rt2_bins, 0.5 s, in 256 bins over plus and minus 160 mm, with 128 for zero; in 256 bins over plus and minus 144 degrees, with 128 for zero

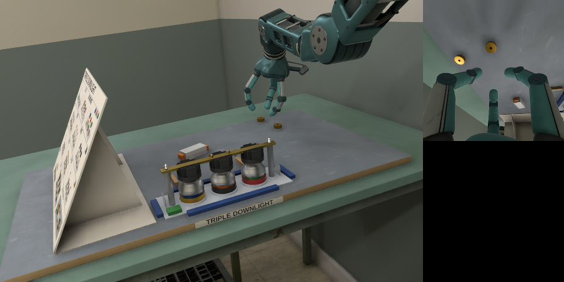R 672 76 910, 8 24 -97, -81 58 8, 49, tips 0 -33 152, 28 16 153, -28 16 152. Base. Camera -315 391 1219, 92 -14 -36, -19 -97 -11

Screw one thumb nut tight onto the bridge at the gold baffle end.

0 130 101 119 117 131 139 170 128 128 128 128 128 128 128 128 128 128 128 128
